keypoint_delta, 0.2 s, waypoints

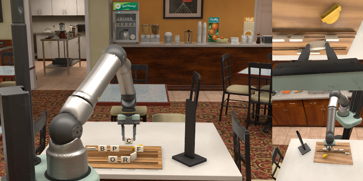R -40 623 1678, 0 99 -17, 100 0 4, 43. Base. Camera 729, 0 22 98, 100 1 0

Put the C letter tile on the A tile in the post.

R516477497520500493496500508 B500500500
